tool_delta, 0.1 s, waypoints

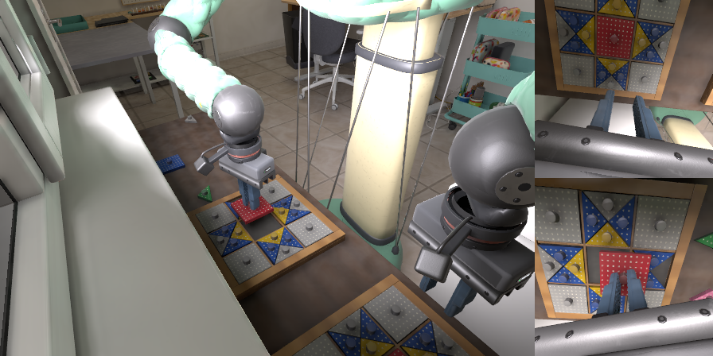R -65 437 497, 0 100 1, -75 0 66, 12. L 197 371 226, 0 100 0, -42 -1 91, 28. Base. Camera 502, -4 60 80, 100 7 0

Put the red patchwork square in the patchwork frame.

R503481504501500500489 L500500500 B500500501
